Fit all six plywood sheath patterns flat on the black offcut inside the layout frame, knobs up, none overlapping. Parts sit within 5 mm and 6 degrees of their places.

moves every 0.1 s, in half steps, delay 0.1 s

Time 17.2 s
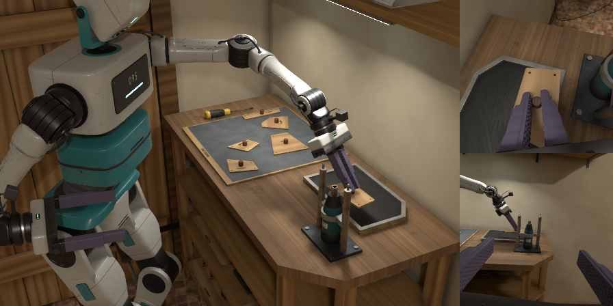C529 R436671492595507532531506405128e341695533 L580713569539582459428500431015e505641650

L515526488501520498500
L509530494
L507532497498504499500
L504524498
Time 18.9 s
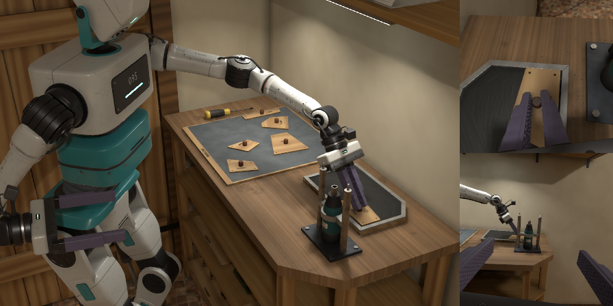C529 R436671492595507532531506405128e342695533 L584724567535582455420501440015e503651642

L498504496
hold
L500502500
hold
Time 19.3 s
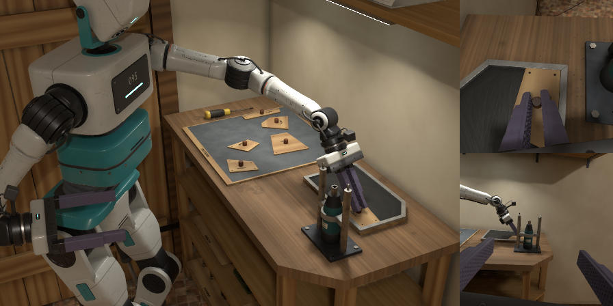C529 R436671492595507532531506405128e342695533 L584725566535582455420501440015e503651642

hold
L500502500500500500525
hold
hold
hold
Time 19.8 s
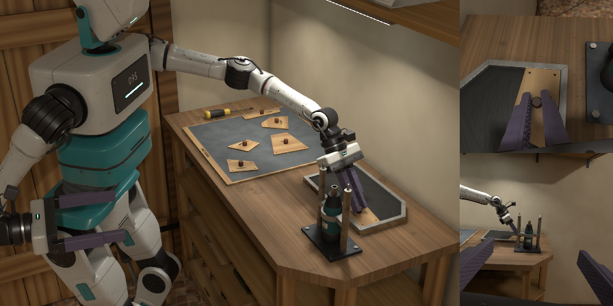C529 R436671492595507532531506405128e342695533 L584725566535582454420501440036e503651642

hold
hold
L499488502
L497474505
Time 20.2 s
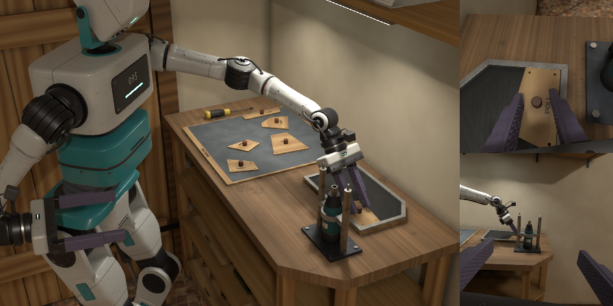C529 R436671492595507532531506405128e342695533 L583724566535582454420501440040e503651642

L490458515500502500500
L478450526500504500500
L465450549500506500500
L452458569501508503500
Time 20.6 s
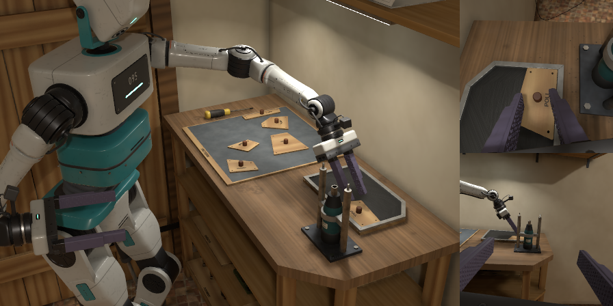C529 R436671492595507532531506405128e342695533 L579714572534582454419501442040e505643656

L444472580501510503500e486464608
L439482584499510502500
L437490588501510503500
L437496588501510503500
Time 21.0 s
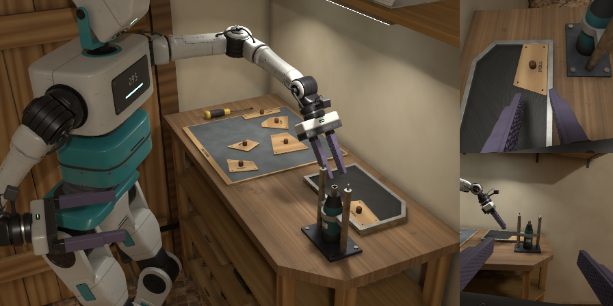C529 R436671492595507532531506405128e341695533 L566709591531582452415501447040e499637681

L437500588501510503500
L437500588502510501500
L438500589502512501500
L438502589501512503500
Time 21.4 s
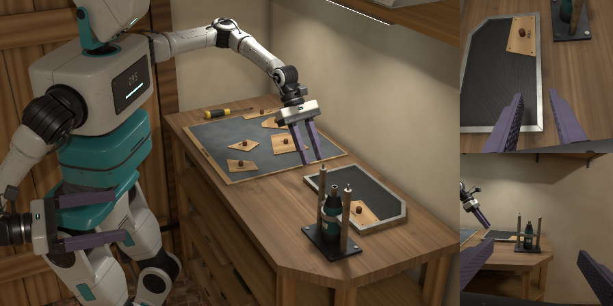C529 R436671492595507532531506405128e341695533 L552709611527582450411501454040e487637701

L438504589501510503500
L437504588501510503500
L438502589502510501500
L438502589502510501500
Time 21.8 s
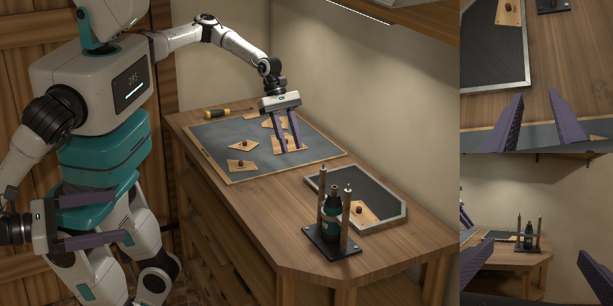C529 R436671492595507532531506405128e341695533 L539709630523583449408501460040e470637716

L438502589501510503500
L438502589501510503500
L438504589500510500500
L438504589500510500500
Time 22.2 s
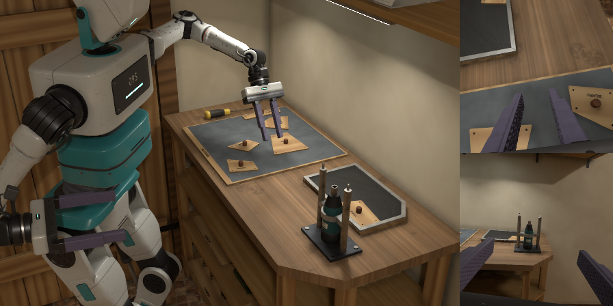C529 R436671492595507532531506405128e341695533 L525710650520583447406501466040e451637725

L438504586501510503500
Re500498500 L439504584501510503500e422504513
L445506579502508501500
L452510569502508501500
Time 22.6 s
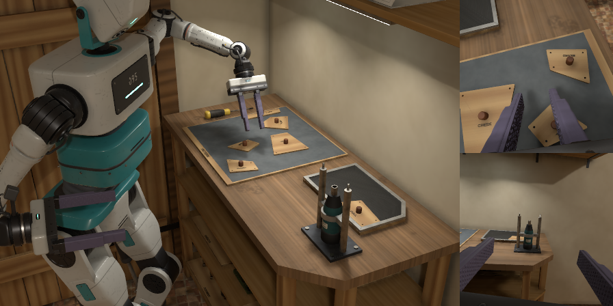C529 R436671492595507532531506405128e341695533 L512711669516583447404501473040e433637729

L459514554502506501500
L469516539502504501500
L481518521501504503500
L491518506
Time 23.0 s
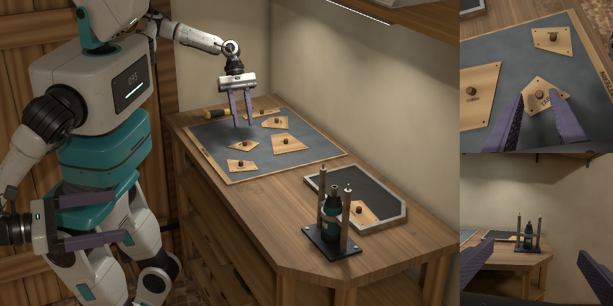C529 R436671492595507532531506405128e341695533 L505714678513583446403500477040e426636729

L498512499
hold
L500500500
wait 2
L502508494
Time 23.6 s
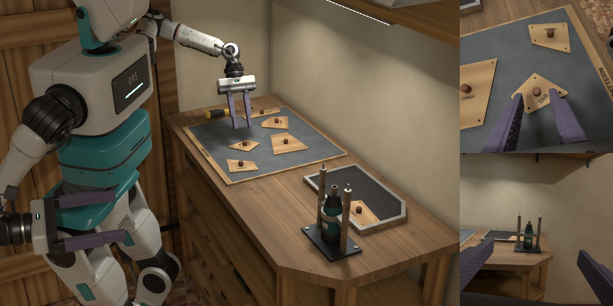C529 R436671492595507532531506405128e341695533 L505716678512584446403500477040e426636729

L503518488
L505528482
L506536477501500498500
L506534477
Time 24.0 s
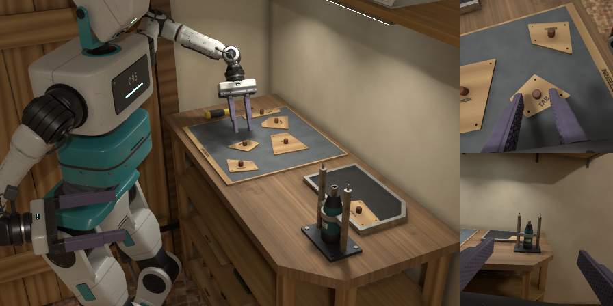C529 R436671492595507532531506405128e341695533 L505720674512584447403500477040e430636729

L504528483
L503520488
L503512492
L502504497
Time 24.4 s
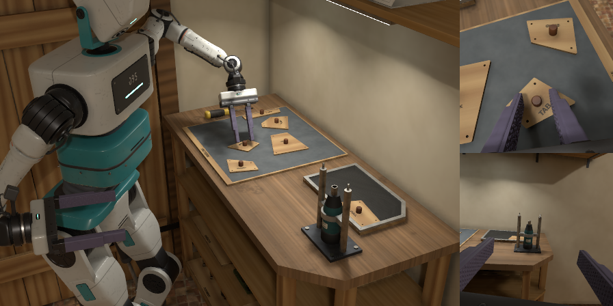C529 R436671492595507532531506405128e341695533 L506726671513584447403500477040e434636729

hold
L499500502500500500461
hold
L500500500
hold
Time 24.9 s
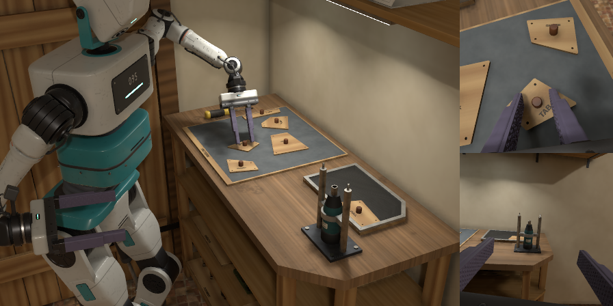C529 R436671492595507532531506405128e341695533 L506726671513584447403500477031e434636729

hold
hold
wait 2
L500490500e491506499
L500476500
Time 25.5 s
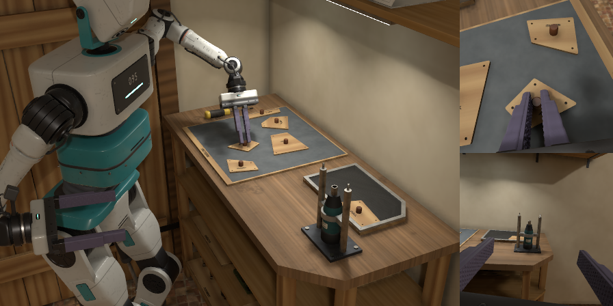C529 R436671492595507532531506405128e341695533 L506726671513584447403500477014e434637729

L504460498500498500500
L510446492500492500500
L533442479500484500500
L558444464500476500500
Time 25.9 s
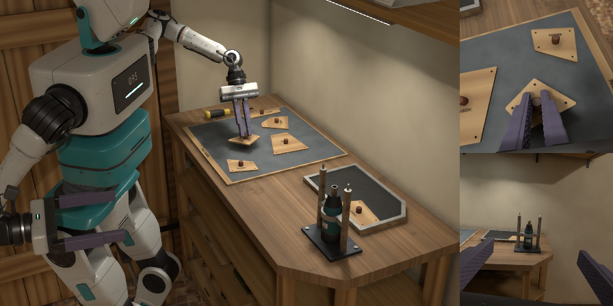C529 R436671492595507532531506405128e341695533 L508716669516584448404501472015e431636729

L574458451499472502500
L583472447498470499500
L589482446498470499500
L589488446500470500500
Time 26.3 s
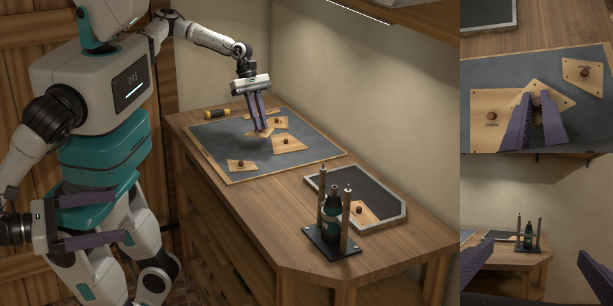C529 R436671492595507532531506405128e341695533 L525708659526584452412500453015e446636727

L587494445501470498500
L589496446499468497500
L589498446499468497500
Re501500498 L589500446501470498500e587496452
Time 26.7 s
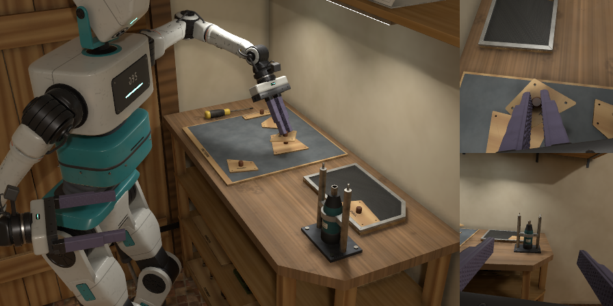C529 R436671492595507532531506405128e341695533 L545706646536584459425500434015e465637719

L586502447500470500500
L588498448501470498500
L587504450501470498500
L587506450501470498500
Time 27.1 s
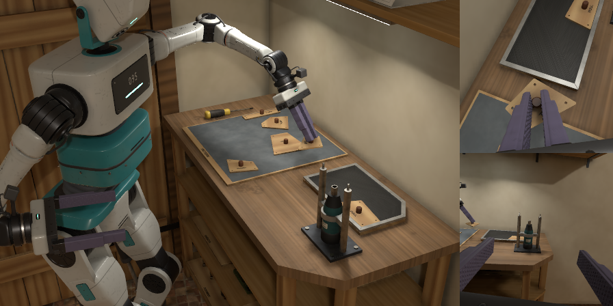C529 R436671492595507532531506405128e341695533 L564706634544584468441500419015e483637705

L583512452501470498500
L575518456501472498500e560504417
L566524462501476498500
L556526470501478498500
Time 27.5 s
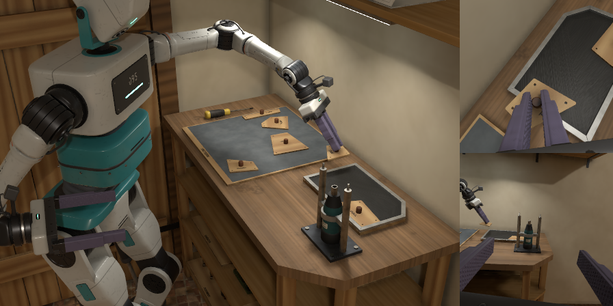C529 R436671492595507532531506405128e341696532 L581710623550584478460500408015e496638687

L543532478500482500500
L531538487500488500500
L517538492501492498500
L507534497
